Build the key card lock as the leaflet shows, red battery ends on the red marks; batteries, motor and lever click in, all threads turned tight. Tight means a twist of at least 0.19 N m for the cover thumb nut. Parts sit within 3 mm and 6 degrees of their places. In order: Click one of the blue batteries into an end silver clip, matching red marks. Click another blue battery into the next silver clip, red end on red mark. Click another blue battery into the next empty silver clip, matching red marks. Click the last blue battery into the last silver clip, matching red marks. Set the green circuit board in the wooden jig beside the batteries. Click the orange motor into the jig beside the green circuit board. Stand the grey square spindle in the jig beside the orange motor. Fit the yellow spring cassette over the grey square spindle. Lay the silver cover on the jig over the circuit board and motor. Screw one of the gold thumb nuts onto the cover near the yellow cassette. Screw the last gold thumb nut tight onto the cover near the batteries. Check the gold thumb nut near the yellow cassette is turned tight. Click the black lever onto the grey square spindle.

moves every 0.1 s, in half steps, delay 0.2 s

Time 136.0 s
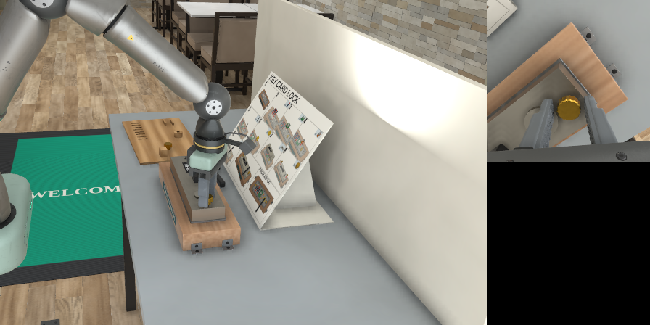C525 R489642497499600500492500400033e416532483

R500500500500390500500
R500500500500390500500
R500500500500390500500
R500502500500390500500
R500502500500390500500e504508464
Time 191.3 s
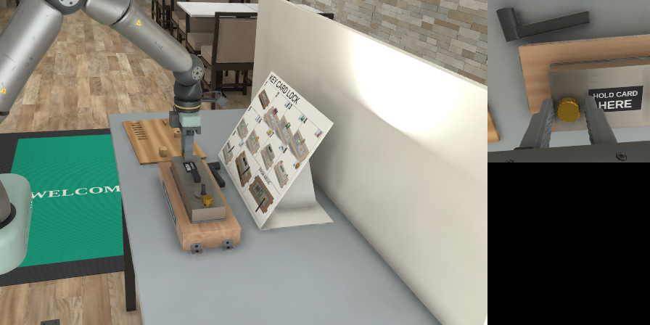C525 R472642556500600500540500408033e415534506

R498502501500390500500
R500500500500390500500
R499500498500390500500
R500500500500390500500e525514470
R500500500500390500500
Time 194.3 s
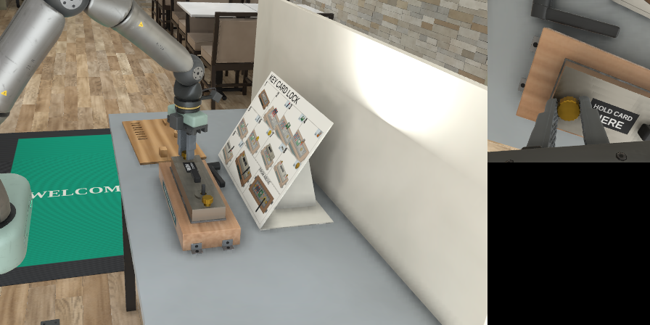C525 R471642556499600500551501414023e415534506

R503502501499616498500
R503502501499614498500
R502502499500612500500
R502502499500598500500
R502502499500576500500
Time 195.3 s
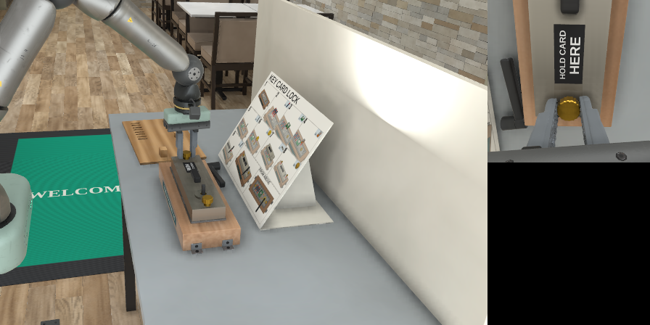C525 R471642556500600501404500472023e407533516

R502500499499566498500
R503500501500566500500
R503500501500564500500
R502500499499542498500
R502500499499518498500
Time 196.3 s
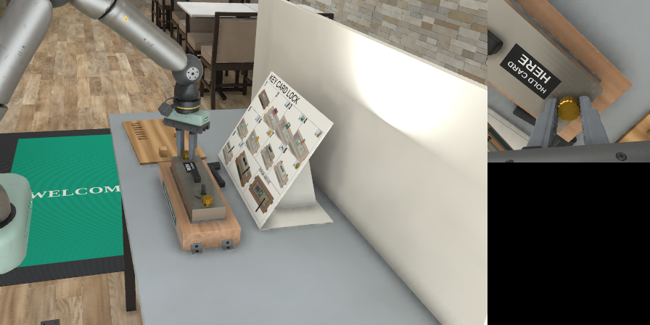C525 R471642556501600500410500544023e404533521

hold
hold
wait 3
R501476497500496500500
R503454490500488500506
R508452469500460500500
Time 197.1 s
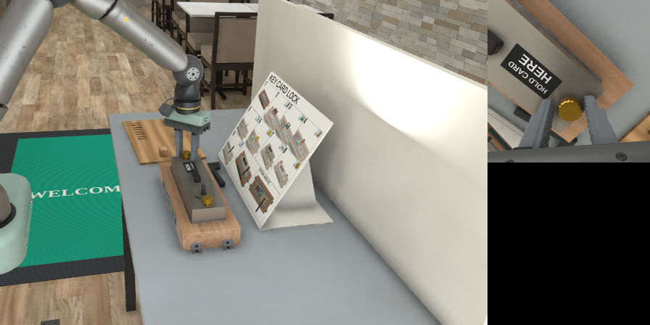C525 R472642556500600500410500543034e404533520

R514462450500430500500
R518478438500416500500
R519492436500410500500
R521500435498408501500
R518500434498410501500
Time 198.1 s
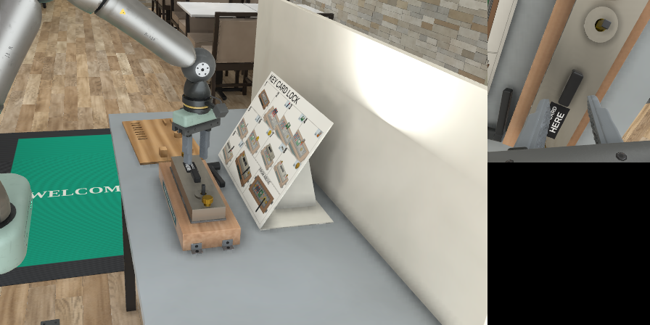C525 R480632526500600501445500417040e407528499

R519500436500408500500e512502457
R519500436500410500500
R519502436500410500500
R518504438500412500500
R517508443500420500500
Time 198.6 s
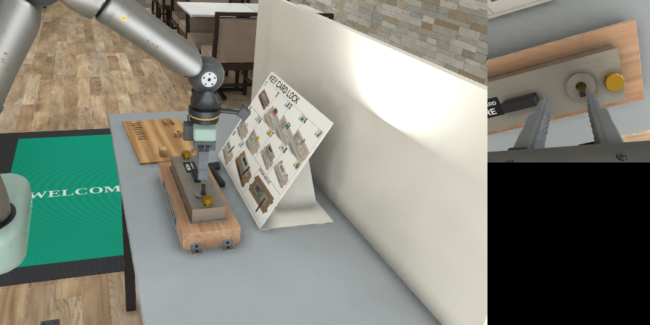C525 R485632509499600501520501402040e409528490

R512526462499446498500
R505542483499474498500
R501546496
R502538499500498500460
R500522500
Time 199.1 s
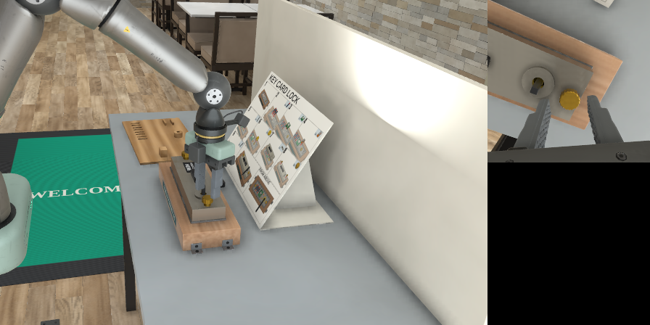C525 R489639497500600500572500431040e415531483

hold
hold
hold
hold
R500506500500528500500
R500506500500556500500
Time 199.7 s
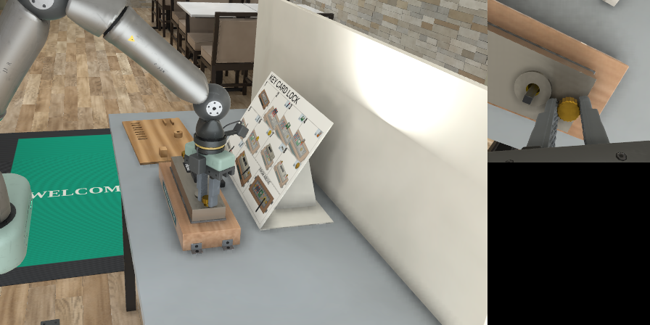C525 R489642497500600500573500432023e416532483

R500504500498566501500
R500504500498566501500
R500504500500568500500
R500504500500568500500
R500504500500568500500
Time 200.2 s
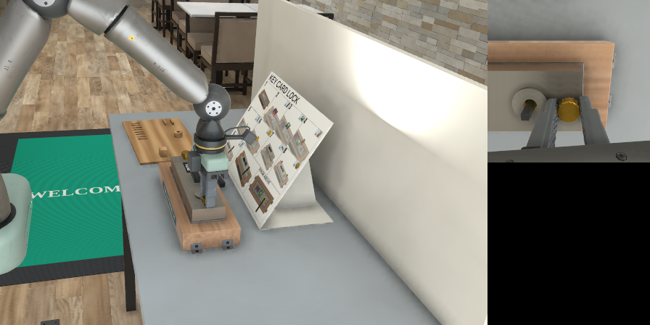C525 R489642497500600500525500403023e416532487

R500502500500568500500
R498502501500566500500
R498502501500562500500
R500502500500540500500
hold
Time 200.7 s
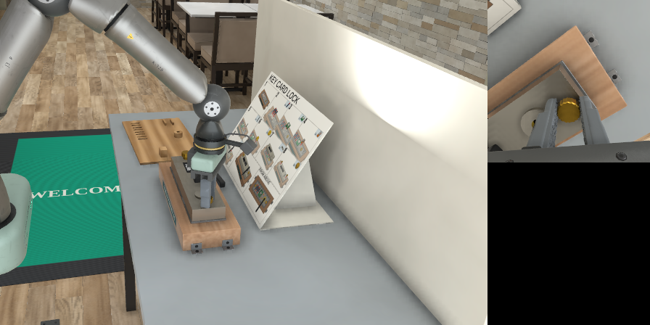C525 R489643497500600500472500404024e415532491

hold
R501502502502504499511
hold
hold
hold
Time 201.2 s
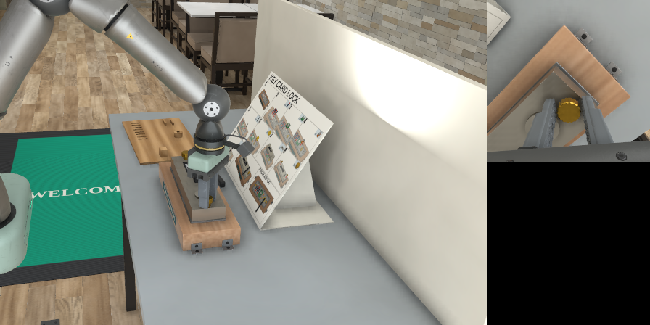C525 R489643497500600501461501408034e415532492

R498496501
R498476501
R500452506500496500500
R500430530500476500500
R500420559500452500513
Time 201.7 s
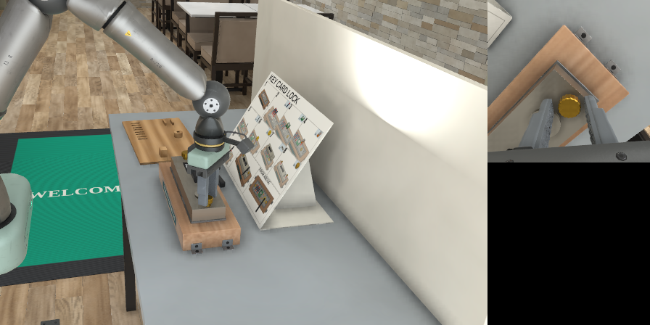C525 R489637498500600501461501408034e413530492

R497440586498430501500
R499470603498416501500
R500490611501410502500
R497498610501408502500
R497500610500408500500
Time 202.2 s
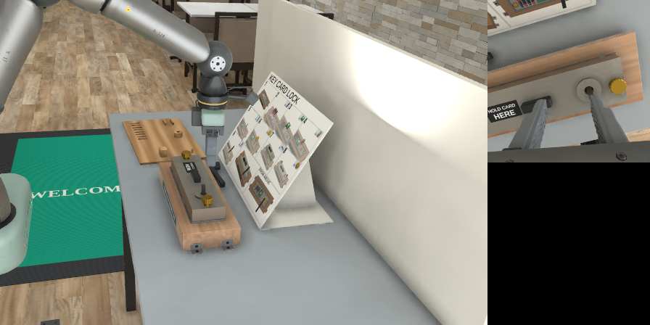C525 R489624522499600500528500404047e410529496

R498502611500410500500
R500500611502410499500
R500500611502410499500
R497502610500410500500
R497510610500410500500
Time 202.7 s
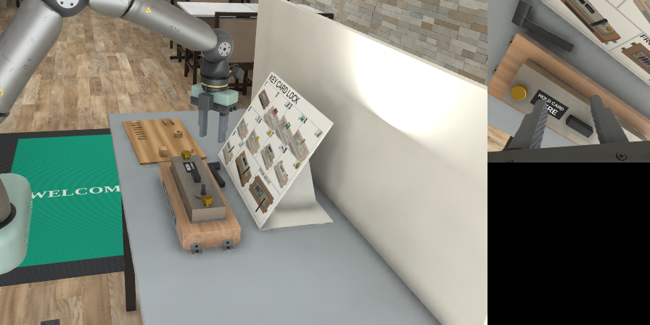C525 R488624553499600500592500461047e418536504

R499534603500414500500
R499560592502422499500
R499586568502444499500
R498598541500468500500
R500580517500484500500
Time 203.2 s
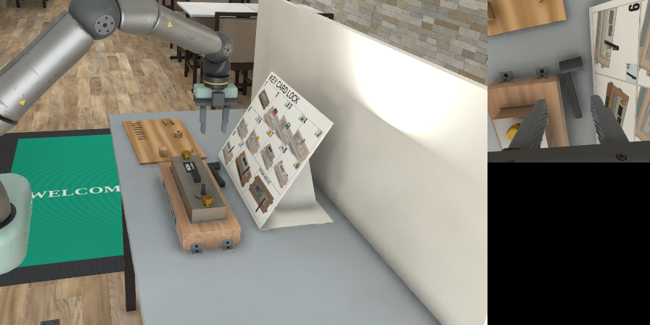C525 R488637579499600499594501534047e430550516

R499554504
R500526500
hold
hold
hold
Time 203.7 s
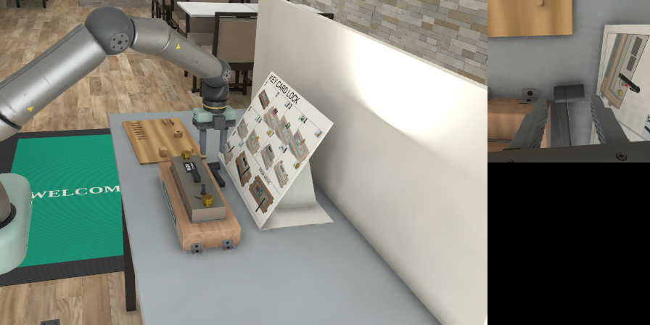C525 R487650581499600499591501541047e433555519

hold
R501516497502500499500
R501532497e511510494
R501538497e512514498
R500538500e510516503
R500536500499500498500
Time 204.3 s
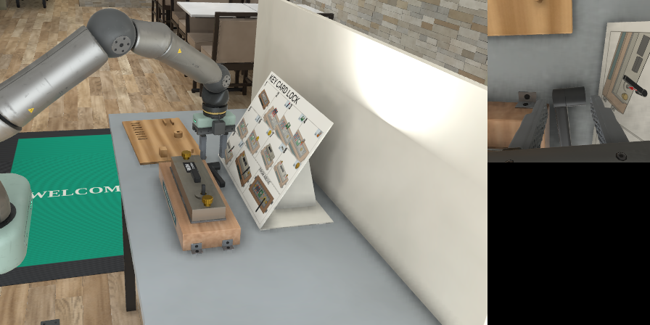C525 R488654581500600500591500541047e435556518

R500528500
R498514501
R500506500
hold
R500500500500500500460
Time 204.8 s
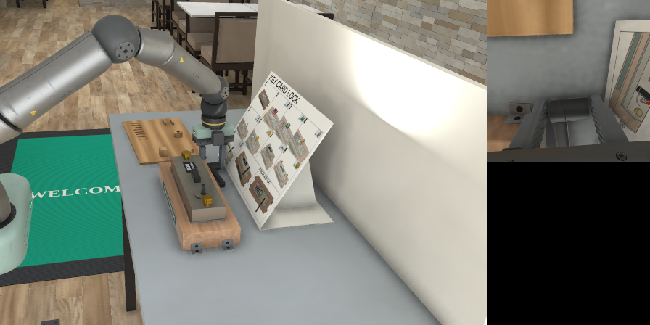C525 R488662581500600500591500541047e436560520

R500500500500500500460
R500500500500500500490
R500498500500500500490
R500500500500500500490
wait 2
R500474500
R500444500500502500500
R500410500500506500500
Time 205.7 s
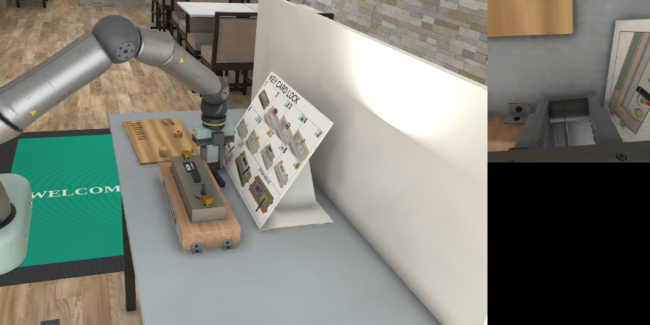C525 R488661581500600500591500541040e436559519

R496390501500516500500
R493394505500546500500
R489418510501576502500
R488454513501588502500
R485482512498592501500
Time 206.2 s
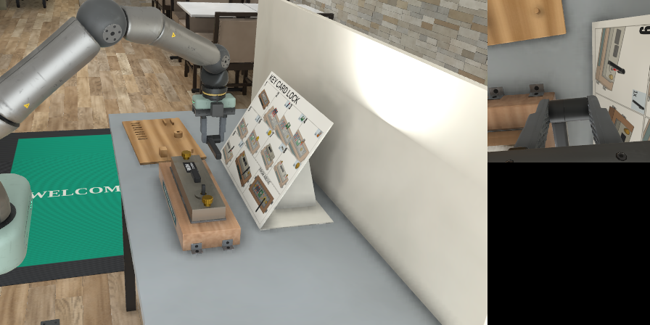C525 R486636581500600501599499515040e427549518

R485496512498594501500
R487502511500594500500
R487516511500594500500
R487538511498590501500
R488578509498574501500
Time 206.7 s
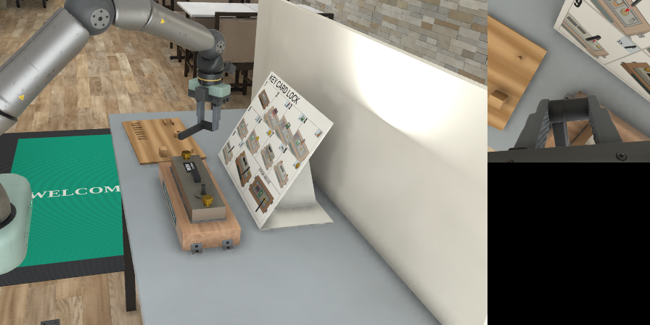C525 R483632585500600500573500432040e421546524

R491608505500554500500
R496606501500530500500
R498582501500512500500
R500554500
R500530500
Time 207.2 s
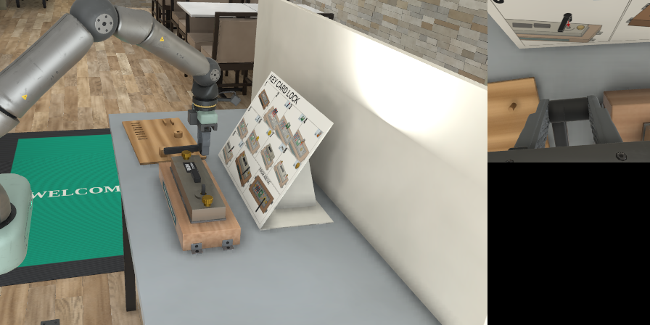C525 R480656587500600499529500404040e424554532

R498512501
R500504500500500500510
hold
R500502500
hold
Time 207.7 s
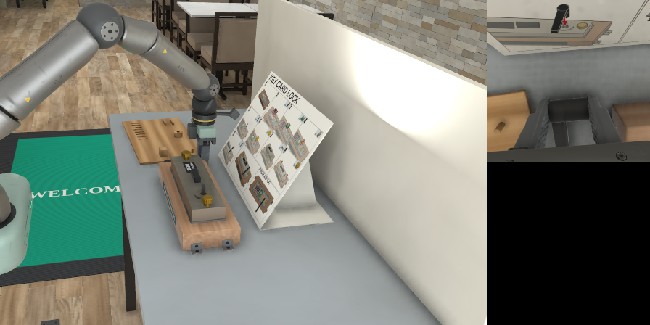C525 R480662587500600500528500404050e425556533

hold
hold
R479490495
R461480491502500499500
R462478501502500495500
R477486513503498490500
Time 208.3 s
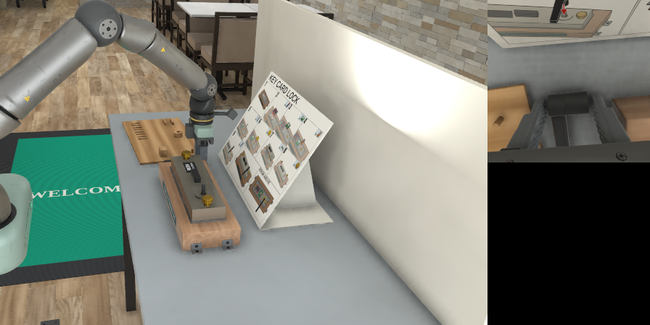C525 R476660586500600500528500404050e422552532

R487494511502498493500
R496496501501500497500
hold
R502502499500500500479
hold
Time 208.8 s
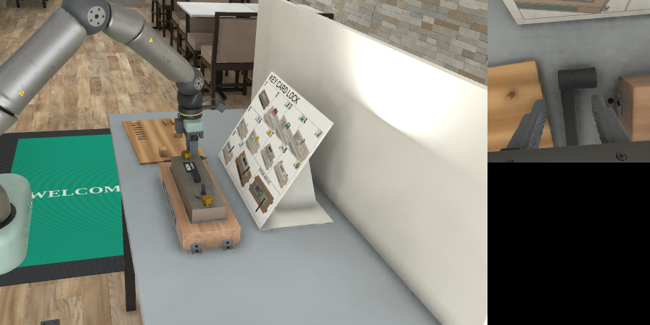C525 R473658587505600502529500404050e418549532

R500500500
hold
R500502500
R501510502
R501516502
R500518500
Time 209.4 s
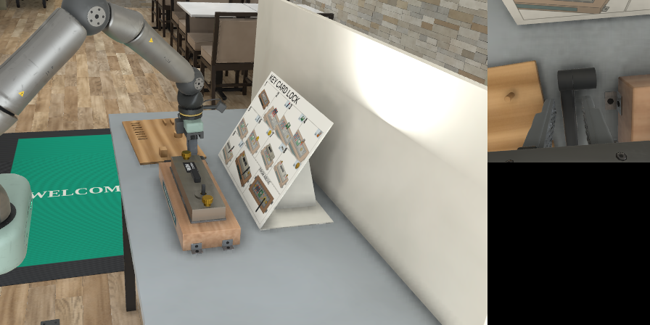C525 R473658587505600502529500404029e418549532

R502516499
R502510499
hold
hold
R500500500500500500472
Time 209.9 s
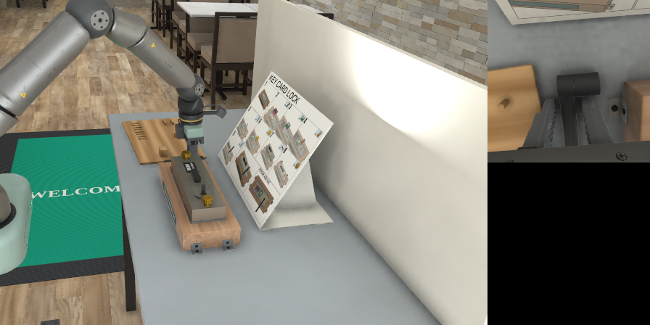C525 R473662587505600502529500404029e420551533

hold
hold
hold
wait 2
R500478500
R500452500
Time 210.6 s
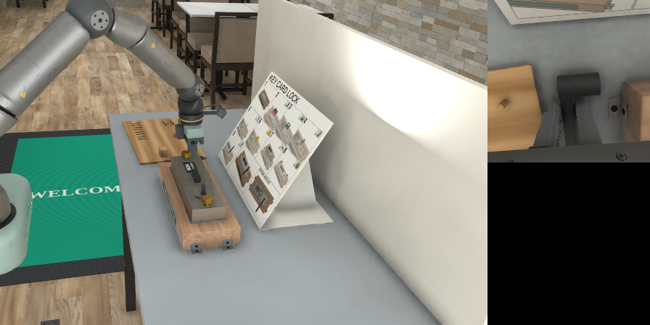C525 R473662587505600502529500404015e420551533

R499420496503500501500
R500398489507500502500
R502392471515500505500
R504400454524500508500
R506422430539500513500
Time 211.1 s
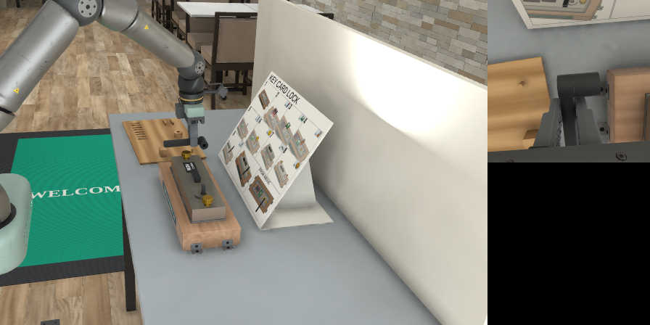C525 R473640584504600508529507405015e414540523

R504446411550500516500
R507470402556500518500
R508486399556500518500
R508492395558500519500
R507492391560500519500
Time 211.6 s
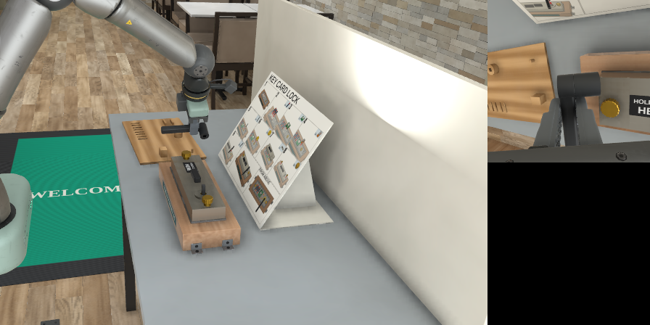C525 R475627563491588546526547415015e412531498

R509490390560500519500
R509488390561498520500
R510488388561498520500
R510490388560500519500
R509494390557500517500
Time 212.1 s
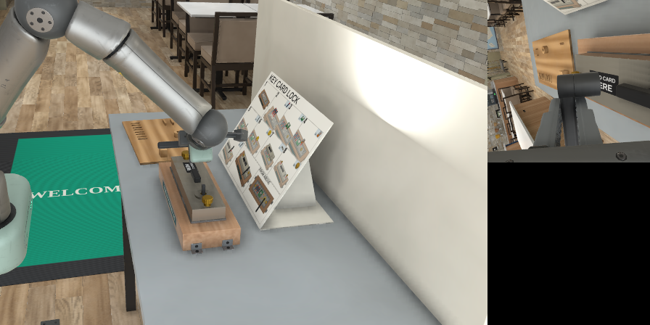C525 R477624530478541588511591461015e423541462

R509502401550498516500
R507514431536498510500
R502524465519498506500
R500518487508500504500
R499508498501500502500
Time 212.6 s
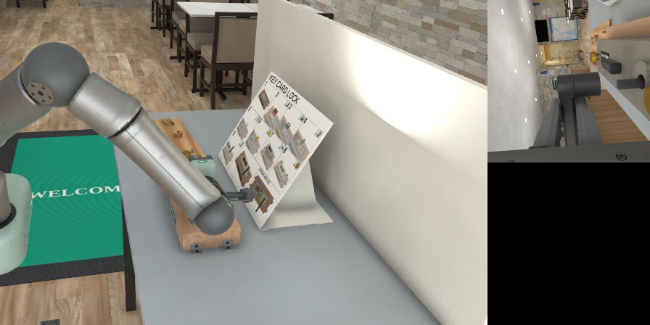C525 R479625508474501597500600499015e432560442

hold
hold
R500506500
R500512500
R501514502
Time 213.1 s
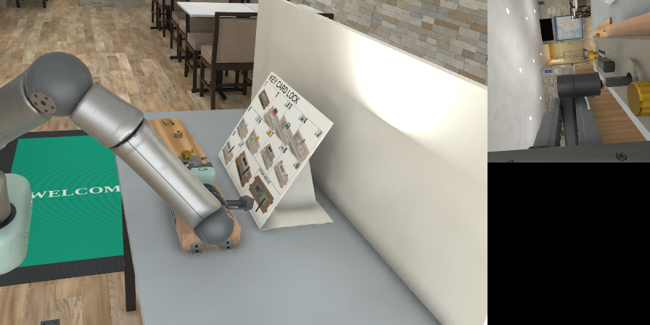C525 R479627507474500597500600500015e432561442

R500514500
R500514500
R500512500
hold
hold
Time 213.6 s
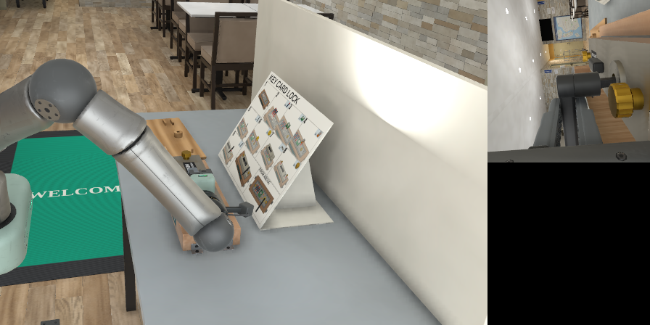C525 R479631507474500597499600500015e434564441

hold
R500510500
R500520500
R500520500
R500518500
R500522500
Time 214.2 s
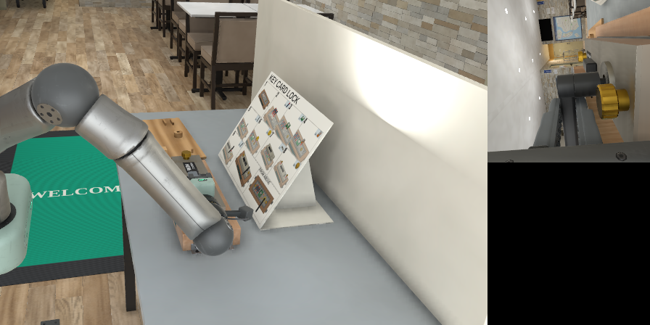C525 R479634507474500597500600500015e435566441

R501526502
R500526500
hold
R500516500
R500508500
